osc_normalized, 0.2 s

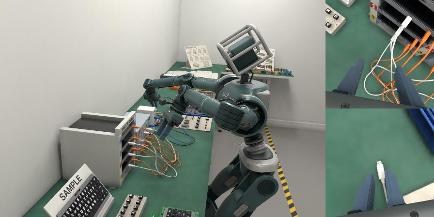R 518 -645 863, -18 -47 -86, -93 36 0, 18. L 407 268 1027, 48 16 -86, 31 -95 0, 50. Base. Camera 332 1470 1544, 6 -95 -31, -100 -7 4

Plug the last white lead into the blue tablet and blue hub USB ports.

[-0.016, -0.028, -0.088, 0.000, 0.000, 0.000, 0.67, 0.000, 0.000, 0.000, 0.000, 0.000, 0.000, 0.10, 0.000, 0.000, 0.000]
